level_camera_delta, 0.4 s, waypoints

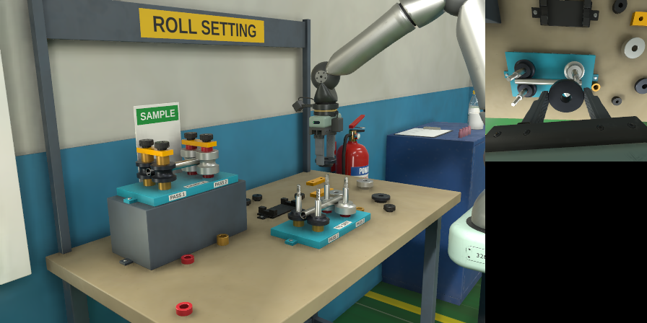R 221 240 1170, 1 100 0, 57 -1 82, 58. Base. Camera 1272, -1 20 98, 100 3 0

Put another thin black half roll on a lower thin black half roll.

R425505430500514501490 B500500500
